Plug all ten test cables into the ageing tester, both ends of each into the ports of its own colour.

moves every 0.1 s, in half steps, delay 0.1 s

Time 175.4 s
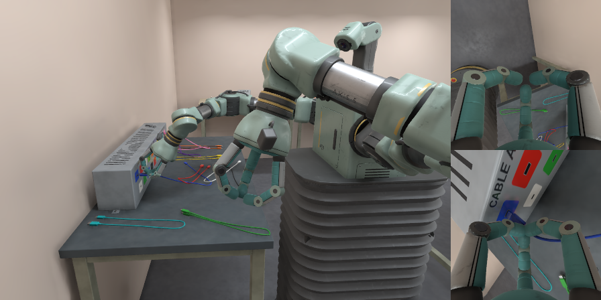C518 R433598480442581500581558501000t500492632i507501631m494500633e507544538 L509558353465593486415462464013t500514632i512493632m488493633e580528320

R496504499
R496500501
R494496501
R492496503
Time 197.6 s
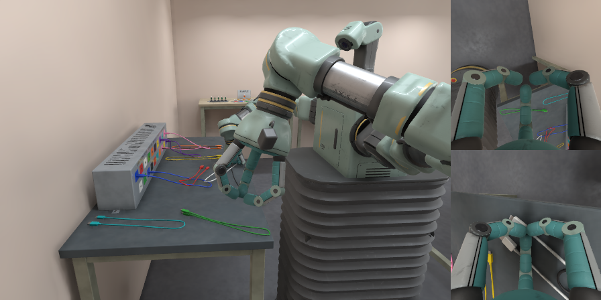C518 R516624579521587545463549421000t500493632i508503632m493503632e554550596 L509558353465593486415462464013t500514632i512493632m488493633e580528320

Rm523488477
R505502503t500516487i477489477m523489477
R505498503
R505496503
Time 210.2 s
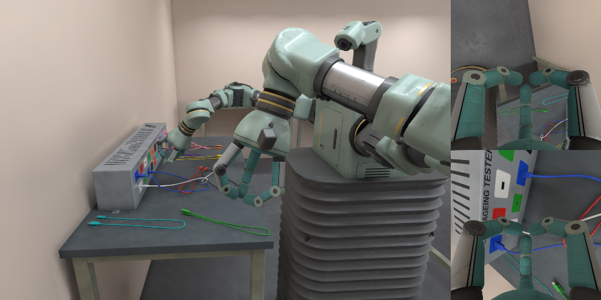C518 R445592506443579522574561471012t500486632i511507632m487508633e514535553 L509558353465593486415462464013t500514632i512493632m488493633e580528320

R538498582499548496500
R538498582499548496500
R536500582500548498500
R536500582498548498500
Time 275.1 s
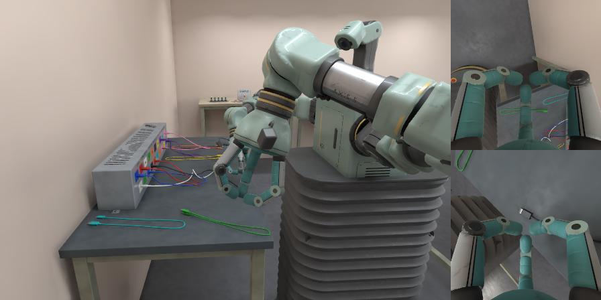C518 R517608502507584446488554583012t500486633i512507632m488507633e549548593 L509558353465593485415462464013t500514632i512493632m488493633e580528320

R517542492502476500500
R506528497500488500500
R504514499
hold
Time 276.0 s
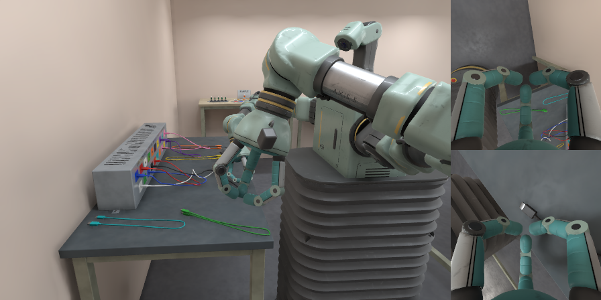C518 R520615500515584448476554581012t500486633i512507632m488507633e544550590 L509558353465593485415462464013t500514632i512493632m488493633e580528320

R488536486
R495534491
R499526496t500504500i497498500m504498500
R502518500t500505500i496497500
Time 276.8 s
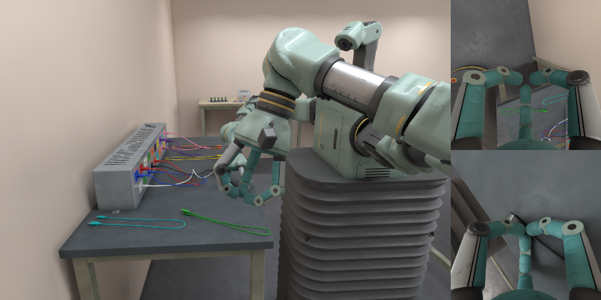C518 R517624497516584449474554580003t500490633i509504633m491504633e540554587 L509558353465593486415462464013t500514632i512493632m488493633e580528320

R501508504t500499500m505498500
Rm506498500
Rm506498499
Rm506498499
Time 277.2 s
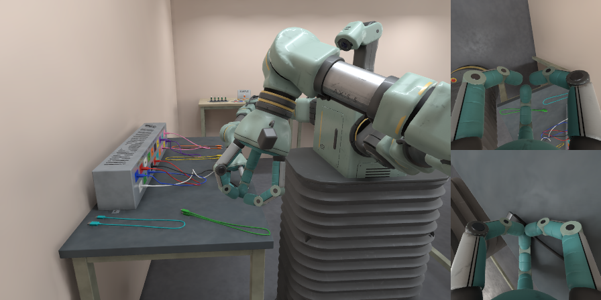C518 R517624498516584449475554580002t500489633i508503632m493502634e540554587 L509558353465593486415462464013t500514632i512493632m488493633e580528320

R502506500t500504498i495499497m507498495
R502504500
R502500500i494499497
R502498500t500504498i494499497m508498495
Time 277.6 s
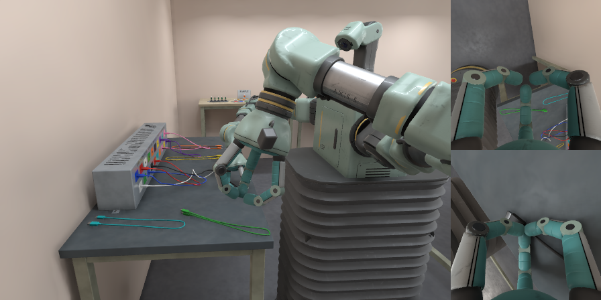C518 R517624498516584449475554580000t500490632i508502632m494501633e540554587 L509558353465593485415462464013t500514632i512493632m488493633e580528320

R502496500t500504497i493498496m509498494
R504494499t500505496i492498495m510497493
R504494499i492497495
R504492499t500506496i491497494m511496492
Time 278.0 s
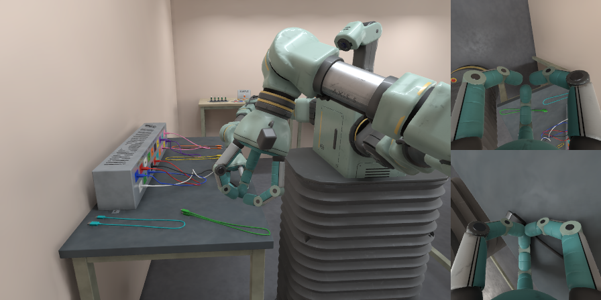C518 R517624498516584449475554580000t500491632i508502632m494501634e540554587 L509558353465593485415462464013t500514632i512493632m488493633e580528320

R502488500i490496493m512496491
R502480502t500507496m512495491
R502474502t500507495i489495492m513495490
R502466502t500508495i488495492m514494489
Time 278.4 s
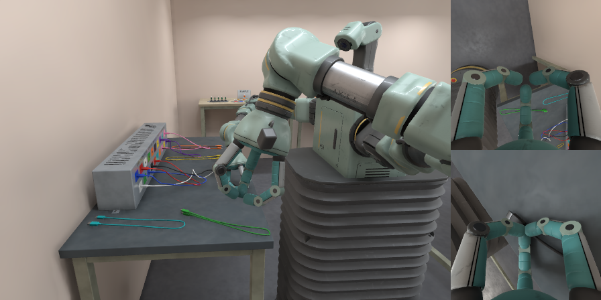C518 R517622498516584449475554580000t500491632i508502632m494501634e541553587 L509558353465593485415462464013t500514632i512493632m488493633e580528320

R500464500t500508494i487495491m515494488
R502468500t500509494i487494491
R502476500t500509493i486494490m516493487
R502484500t500510493i485493489m517493486
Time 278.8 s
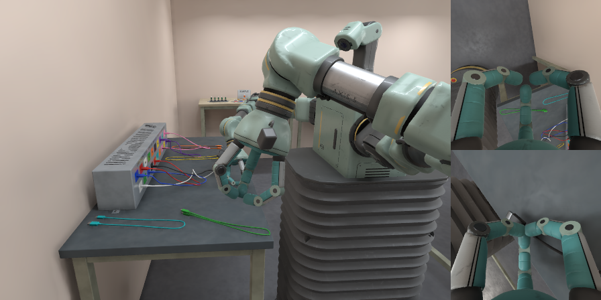C518 R517617498516584449475554580000t500491632i507502632m494501634e541551588 L509558353465593485415462464013t500514632i512493632m488493633e580528320

Rt500510492i485493488m518492485
Rt500511491i484493487
Rm519492483
Rt500512491i483492486m520492483
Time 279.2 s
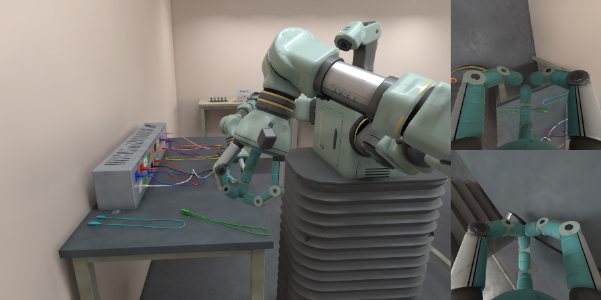C518 R517615498516584449475554580000t500491632i507502632m494501634e541551588 L509558353465593486415462464013t500514632i512493632m488493633e580528320

R502494500t500512490i483492485m520491482
R499478496500508500500t500513490i482492484m521491481
R495454493500520500500i481491484
R486426490498532500500t500514489i481491483m522490480e511466507
R478406489498540500500t500514488i480491482m523490479
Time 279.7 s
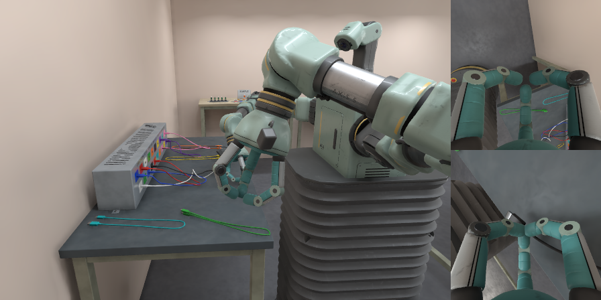C518 R516611497513584448480554582000t500492633i507502632m494501634e542548589 L509558353465593485415462464013t500514632i512493632m488493633e580528320

R467398493498544498500t500515488i480490482m523490478
R453396498498546498500t500515487i479490481m524489477
R437404509496546499500t500516487i479490480
R424414517496546501500t500516486i478490479m525489475
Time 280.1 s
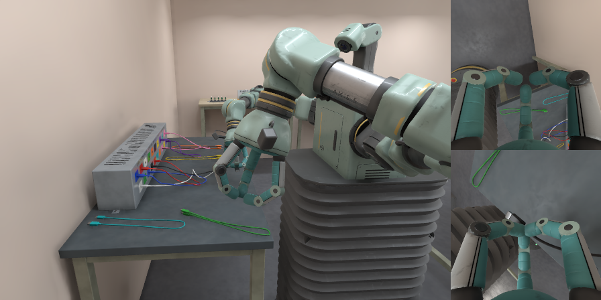C518 R511596495501584445499555584000t500492633i507502632m494500634e544543589 L509558353465593486415462463013t500514632i512493632m488493633e580529320

R413426524496546501500i478489479m526489475
R407436529498546500500t500517486i477489478m526488474
R404448536498546500500t500517485i477489477m527488473
R401454544498546500500t500518484i476488476m527488472e491480491
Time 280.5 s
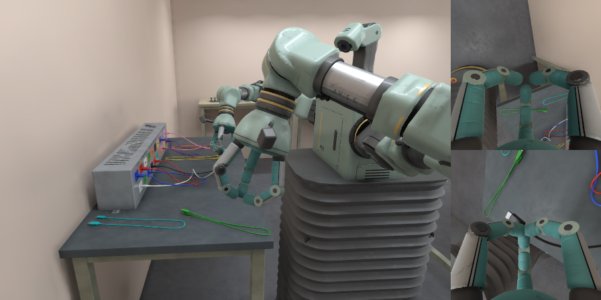C518 R496583499486583445522556580000t500492633i507502632m494500634e544538589 L509558353465593485415462464013t500514632i512493632m488493633e580529320

R402464554498546502500i476488475m528487471e495482495
R406472562498546502500e497484496
R413486571498546502500
R418494578498546502500
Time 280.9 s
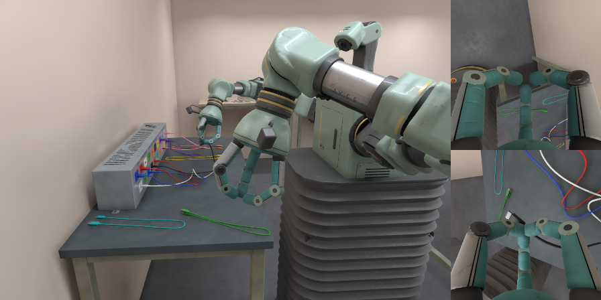C518 R476576509470582451544558569000t500492633i507501632m494500634e543534588 L509558353465593485415462464013t500514632i512493632m488493633e580528320

R425504587498548502500
R430512592498548502500
R437520596498546502500
R443526599498546502500
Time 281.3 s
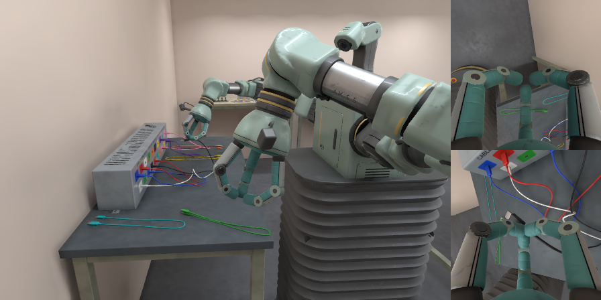C518 R464577522458581459559559555000t500492633i507501632m494500634e544536589 L509558353465593486415462464013t500514632i512493632m488493633e580528320

R447530600499546504500
R449532600499546504500
R449532598499546504500
R449534598500546502500
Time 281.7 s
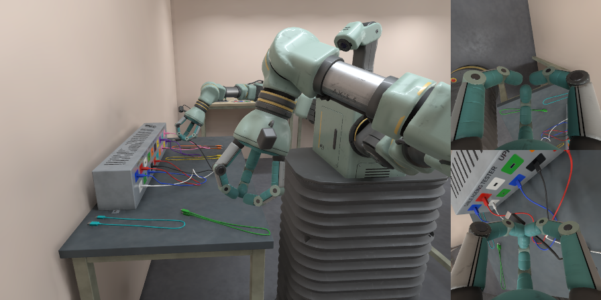C518 R453583541446580472572560534000t500492633i507501632m494500634e547540591 L509558353465593485415462464013t500514632i512493632m488493633e580528320

R449536596500546502500e485512492
R446538594500546502500e478510487
R447542586501546504500e473512483
R448546574501544504500
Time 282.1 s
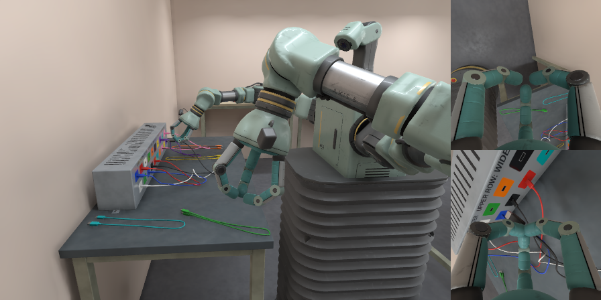C518 R444588556441579485578561516000t500492633i507501632m494500634e545541590 L509558353465593485415462464013t500514632i512493632m488493633e580528320

R449546552501532504500
R448538533500520502500
R456524516
R465508507
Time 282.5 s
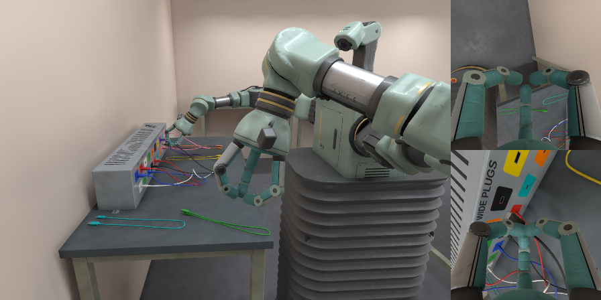C518 R434597568438578498578562499000t500492633i507501632m494500634e538545585 L509558353465593485415462464013t500514632i512493632m488493633e580528320

R480498501
hold
hold
hold
